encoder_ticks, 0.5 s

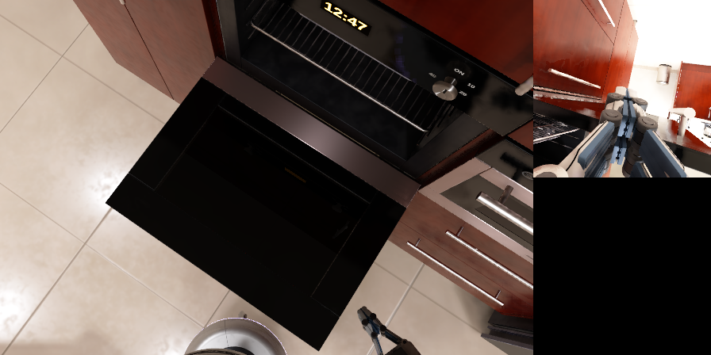R joints 56 110 53 -129 -77 15, 373 -156 872, 34 85 -40, -93 37 0, 0. Torso joints 345. Camera 312 82 2083, 17 11 -98, 56 -83 0
2681,3294,2652,582,1175,2215,0,345

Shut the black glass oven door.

2631,3325,2754,664,1262,2107,0,345
